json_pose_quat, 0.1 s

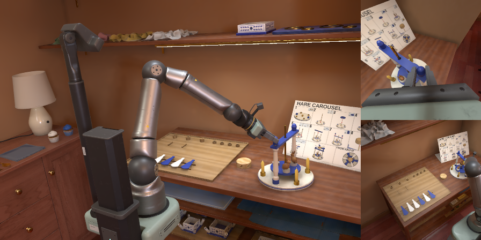R 490 -366 1014, 41 -67 -62, -85 -52 -1, 23. Camera -850 -786 1594, 79 53 -32, 52 -85 -10
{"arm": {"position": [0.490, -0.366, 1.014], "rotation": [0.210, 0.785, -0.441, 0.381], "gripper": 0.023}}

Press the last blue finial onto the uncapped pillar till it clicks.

{"arm": {"position": [0.490, -0.366, 1.007], "gripper": 0.000}}
